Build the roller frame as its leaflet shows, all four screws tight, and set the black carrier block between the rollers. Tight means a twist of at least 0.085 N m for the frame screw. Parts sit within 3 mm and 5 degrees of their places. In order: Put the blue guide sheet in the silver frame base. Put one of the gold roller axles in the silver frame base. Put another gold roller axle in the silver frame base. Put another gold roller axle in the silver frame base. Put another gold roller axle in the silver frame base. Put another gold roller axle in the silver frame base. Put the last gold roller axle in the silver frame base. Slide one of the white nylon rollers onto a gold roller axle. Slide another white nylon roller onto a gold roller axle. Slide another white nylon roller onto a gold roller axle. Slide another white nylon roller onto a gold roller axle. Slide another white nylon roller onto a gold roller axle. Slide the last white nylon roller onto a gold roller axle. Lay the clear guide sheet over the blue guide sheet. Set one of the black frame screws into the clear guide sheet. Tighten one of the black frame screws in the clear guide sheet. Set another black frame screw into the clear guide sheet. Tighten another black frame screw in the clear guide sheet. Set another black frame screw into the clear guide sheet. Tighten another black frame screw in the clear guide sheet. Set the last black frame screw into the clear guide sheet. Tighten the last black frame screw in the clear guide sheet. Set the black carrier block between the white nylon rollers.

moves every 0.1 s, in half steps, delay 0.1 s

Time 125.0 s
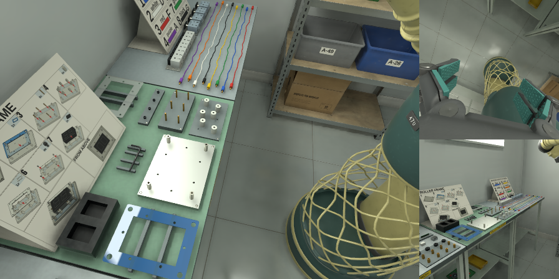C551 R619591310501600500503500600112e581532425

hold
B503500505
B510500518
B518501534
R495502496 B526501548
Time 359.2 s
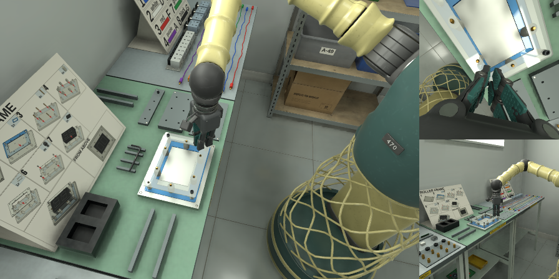C551 R504661376501600500450500586008e535569487

R499500502500534500500e501502503
R498500506500562500500
R499500508500584500500
R500500509502596501500
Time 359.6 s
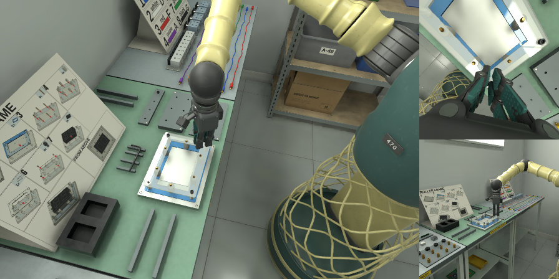C551 R504661377501600500474501596008e535569488

R502500510502602501500e505494504
R505500509500602500500
R506500507500600500500
R508500506501598498500
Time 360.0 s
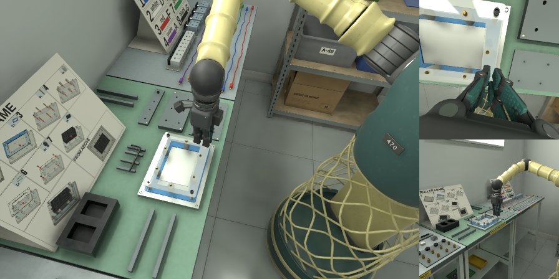C551 R504661380501600499556500583008e537566490

R509500504501596498500
R510498502500598500500
R511498500502598501500e503490499
R512498498501598498500
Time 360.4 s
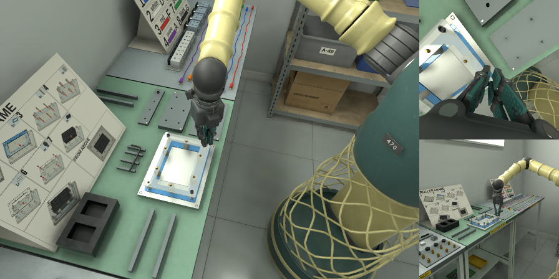C551 R506661381500600500595500531008e538564490

R510500498501598498500
R511500496500596500500
R509500493500596500500
R508500492500598500500
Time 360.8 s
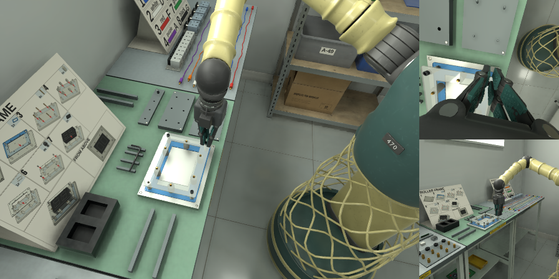C551 R508661381501600500591500458008e538561489

R507500490500598500500
R505500489500596500500e498486488
R503500488500598500500
R501500487500598500500
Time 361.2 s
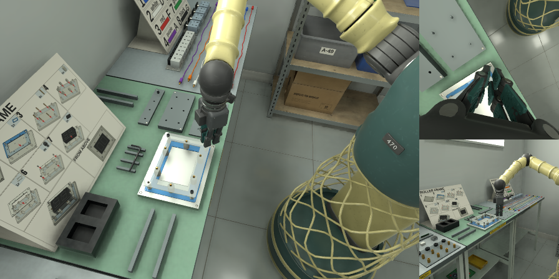C551 R509661379501600500529500404008e538556485

R498500488500600500500
R498500488500602500500
R496500489500602500500
R495500491500600500500e500480480
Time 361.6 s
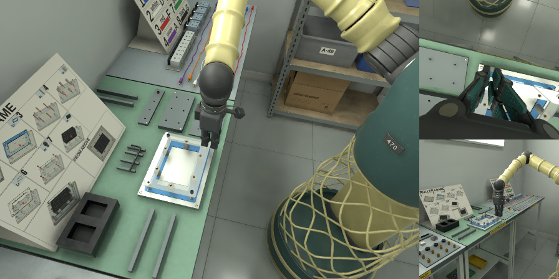C551 R509661376501600500453501412008e538550480

R492500492500600500500e501480483
R492500494502602501500e502476481
R491500496502594501500
R493500497502578501500
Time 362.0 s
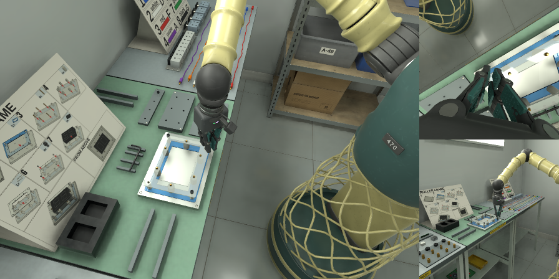C551 R508661375501600500408501461008e538547477

R496498498502550501500
R498498499499522502500
hold
R500498500500500500500
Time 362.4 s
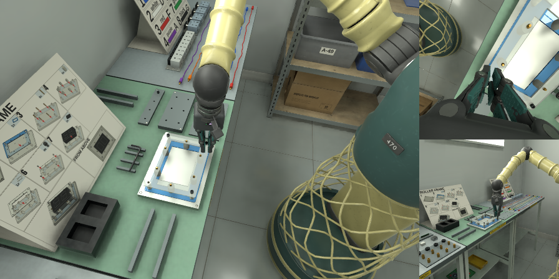C551 R506661375501600500400501500008e539543474

hold
hold
R501500498502498501515
R501500498502498501510
